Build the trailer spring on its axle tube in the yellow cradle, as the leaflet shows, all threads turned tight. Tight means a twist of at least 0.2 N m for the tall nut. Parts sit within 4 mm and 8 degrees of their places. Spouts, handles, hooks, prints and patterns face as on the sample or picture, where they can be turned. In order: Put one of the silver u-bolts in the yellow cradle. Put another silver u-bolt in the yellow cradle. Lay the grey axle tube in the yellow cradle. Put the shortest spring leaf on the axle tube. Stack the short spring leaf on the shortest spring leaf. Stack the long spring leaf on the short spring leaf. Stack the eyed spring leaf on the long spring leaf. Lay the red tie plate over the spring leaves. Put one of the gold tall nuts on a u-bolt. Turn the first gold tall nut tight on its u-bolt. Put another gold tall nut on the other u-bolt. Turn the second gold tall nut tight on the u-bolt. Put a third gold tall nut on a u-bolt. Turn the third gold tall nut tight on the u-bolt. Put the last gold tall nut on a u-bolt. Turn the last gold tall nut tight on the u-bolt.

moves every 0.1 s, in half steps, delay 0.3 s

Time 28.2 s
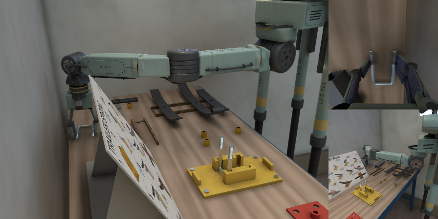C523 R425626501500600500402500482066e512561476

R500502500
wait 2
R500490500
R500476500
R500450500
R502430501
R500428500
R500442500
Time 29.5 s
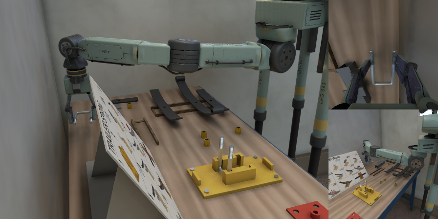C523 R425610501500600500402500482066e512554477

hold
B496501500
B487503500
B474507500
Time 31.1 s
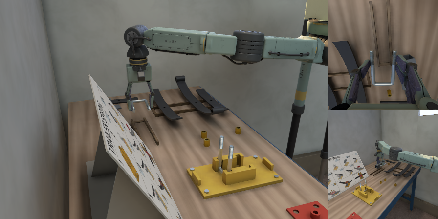C523 R477607517499600500402499483066e562553491

hold
hold
hold
hold
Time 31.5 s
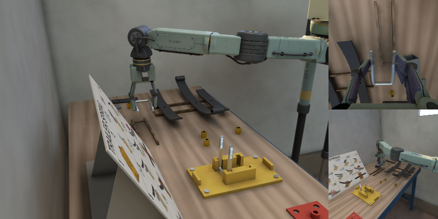C523 R478608517500600500402500482066e566553492

hold
R508494493500506500500
R517490485500514500500
R530486468500524500500
R542484454501534498500
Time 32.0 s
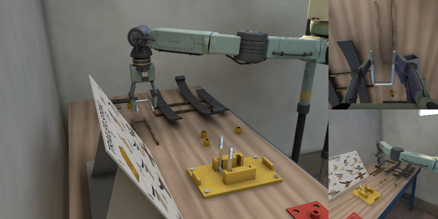C523 R479608517500600500401500483066e566553492

R556480440501544498500
R564478433501552498500
R565480431500552500500
R564482433500552500500
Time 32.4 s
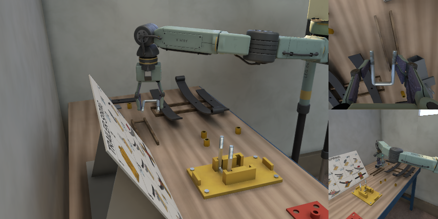C523 R486605509500600500400500504066e571551484

R565482431496554499500
R564484433490552503500
R559486437481548511500
R555486439475544519500
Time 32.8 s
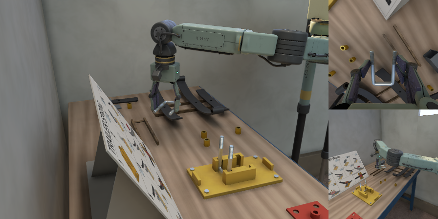C523 R500601494499600500410499543066e585549468

R550488445473542525500
R546490447474538531500
R545490448476538532500e616510453
R545490448477538533500
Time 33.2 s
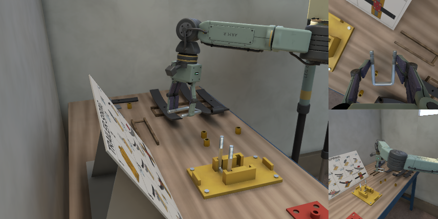C523 R513598480486598486431500572066e602545456

R546492450479538537500
R547492448481534541500
R550492445483528545500
R554494443485520546500
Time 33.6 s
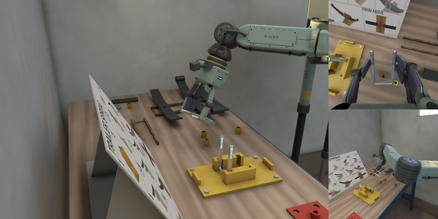C523 R522597469456587477455500589066e628546445

R559496437484512551500
R559496437485504552500
R559498437486500555500e635636568
R559500437484500553500
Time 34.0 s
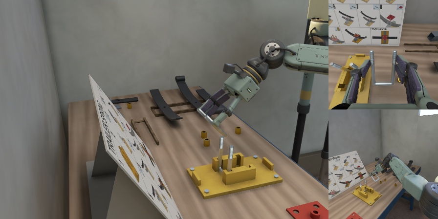C523 R533595456425563478472500596066e662561443

R555504441485500549500
R547508448487500543500e555620593
R539510459490500536500e532600580
R528508471493500525500e519564555
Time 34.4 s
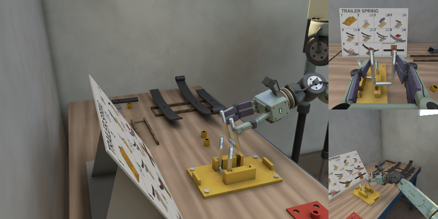C523 R546596443407526474473500596066e691590457

R515504484496500515500
R507502490498498509500
hold
hold
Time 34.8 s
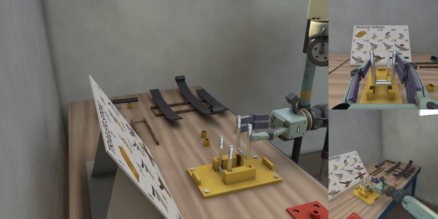C523 R553598435404502473473500596066e699610473

hold
hold
R500498500499502502500
hold
R498500499
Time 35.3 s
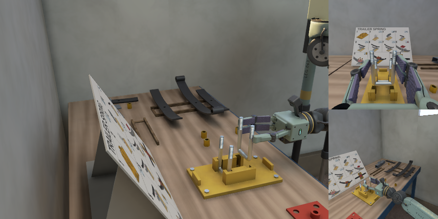C523 R554598434404500472472500596066e699612475

hold
hold
hold
hold
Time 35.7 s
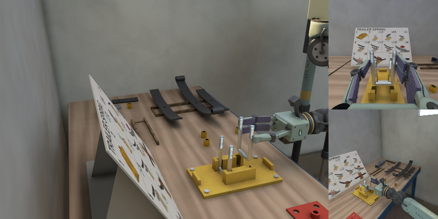C523 R554598434404499473473501596066e699611475

R500502500
R498506499e498510506
R500508497e497514508
R501508498e498510506
R502510501
R500510500
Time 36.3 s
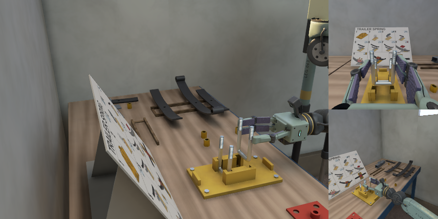C523 R554599434404499473473501596066e699612475

R500508500
R500508500
R500510500
R500510500
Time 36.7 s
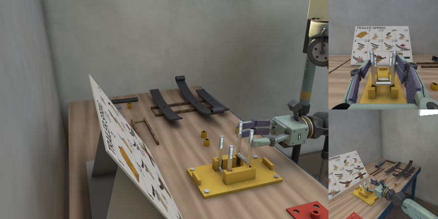C523 R554601434404499473473500596066e699614476

R500508500
R500508500
R500510500
R500510500
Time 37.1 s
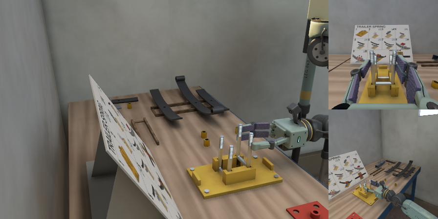C523 R554603434404499473473501596066e699615477

R502508501
R502508501
R500510500
R500510500
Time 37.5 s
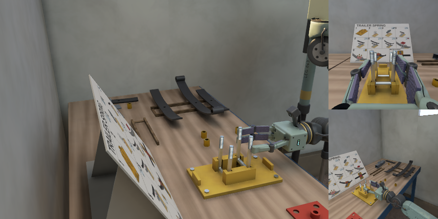C523 R554606434404499473473501596066e699616477

R500508500
R500508500
R500510500
R500508500
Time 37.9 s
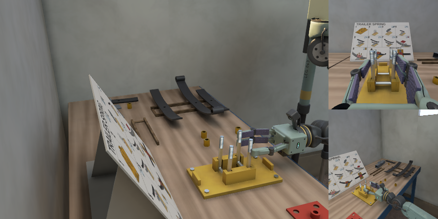C523 R554608434404499473473501596066e699616478

hold
hold
R500500500500500500514
hold
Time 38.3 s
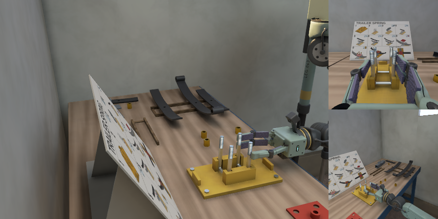C523 R554610434404499473473501596066e699617478

hold
hold
hold
hold
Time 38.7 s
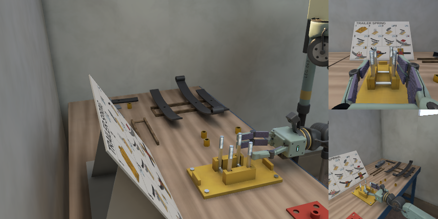C523 R554610434404499473473500596074e699617478

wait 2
Re498508506
hold
Re495518514
R501502498e492524517
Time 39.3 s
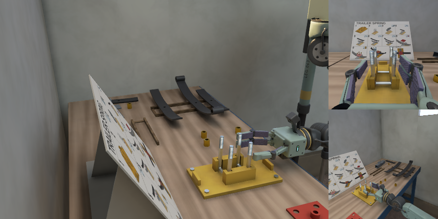C523 R554610434404499473473500596080e699617478

Re491526518
Re490526520
Re486530522
Re482536527
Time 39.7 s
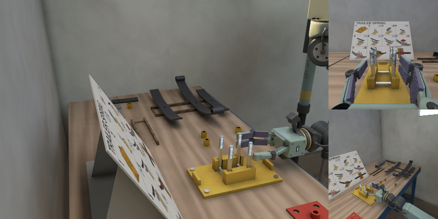C523 R554610434404499473473500596080e698620481

Re476542532
R501498498500498500500e471548538
Re463552542
Re456554547
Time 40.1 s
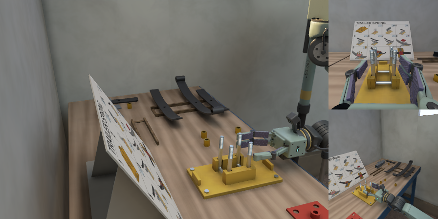C523 R554610434404499474474500596080e695627486

Re451552548
Re444550550
Re439546549
Re434544550
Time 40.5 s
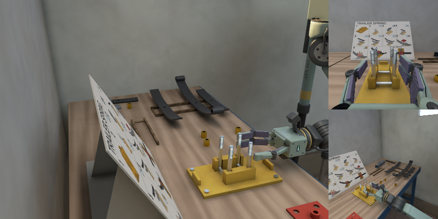C523 R554610434404499473473501596080e687638495

Re429540549
R500500497e428532545
Re422528546
Re422522543
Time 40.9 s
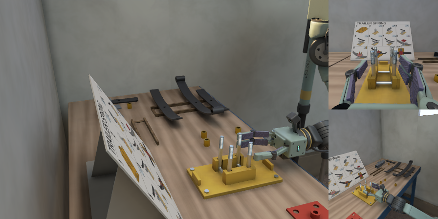C523 R554610434404499473473500596080e674648506

Re426516537
Re440510529
R500500500e453506522
Re466504514
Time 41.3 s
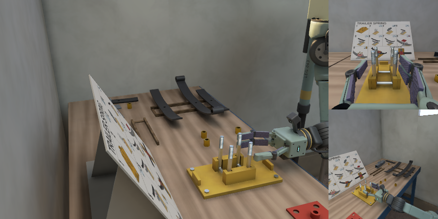C523 R554610434404498473473500596080e658654516

hold
Re486500505
hold
hold
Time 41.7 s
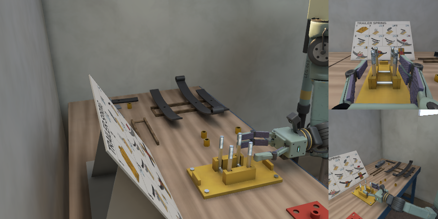C523 R554610434404499473473500596080e647656521

Re493500502
R500498500
R499488502
R501472498
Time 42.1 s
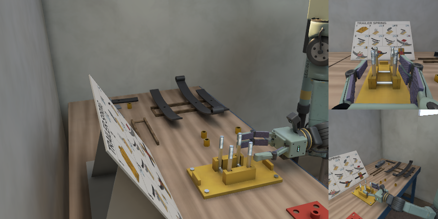C523 R554610434404499473473500596080e645656521

R500446500e518494456
R500422500
R504428485
R513456470
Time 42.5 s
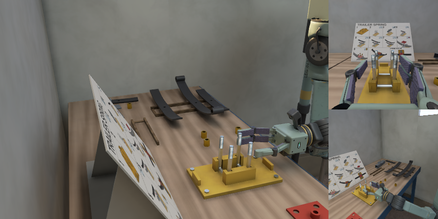C523 R554606434404499473473500596080e646655519

R534500501
R555536553
R558544579
R551538582
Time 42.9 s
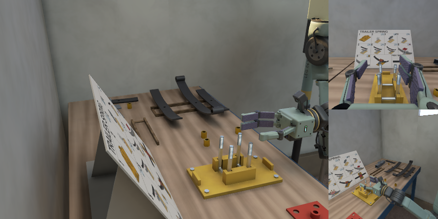C523 R556594430404499473473500596080e652652505

R539530568
R527524551
R516516532e465490549
R505508516
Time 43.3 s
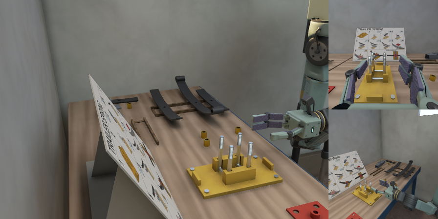C523 R568602446404498473473500596080e638656532

hold
hold
R500500500
hold
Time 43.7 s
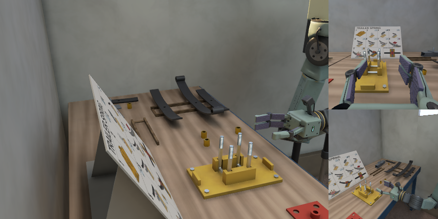C523 R571605452404498473473500596080e630654544

B501500499
B508498491
B521494476
B534489459
B545486446
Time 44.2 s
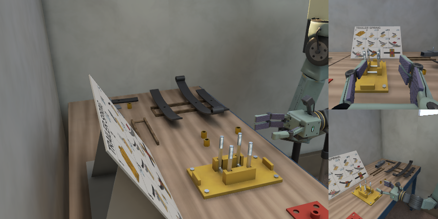C523 R570605452404499474474500596080e630654544

B549485442
B546485445
R502500501 B538488453
B526492468
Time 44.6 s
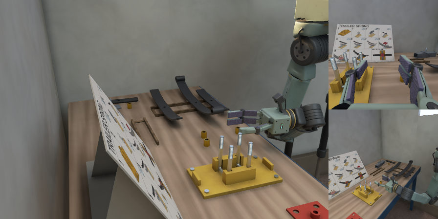C523 R546605463401499484484500599080e615654548

B511497487
hold
R507500494500498500500 B495501505
B491501511
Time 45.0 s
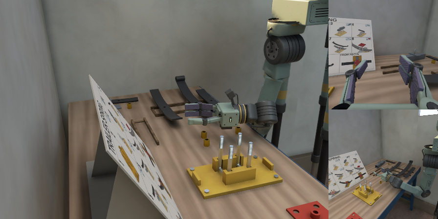C523 R516605481400499498498500600080e597654557

R501498498
hold
hold
hold
